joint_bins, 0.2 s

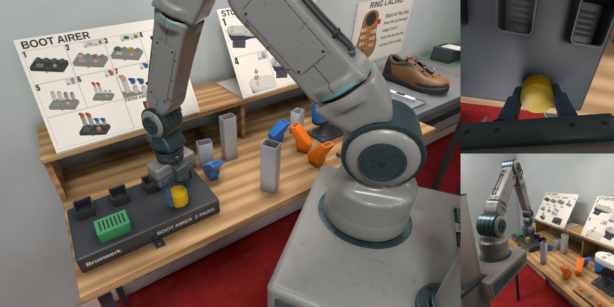R joints -7 37 -5 120 9 24 13, 497 41 76, -2 0 -100, -31 -95 1, 46. Torso joints 577. Base. Camera 80 495 603, 41 -72 -56, -88 -46 -5

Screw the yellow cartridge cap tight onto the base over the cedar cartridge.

112 130 109 127 154 132 183 89 128 128 128 128
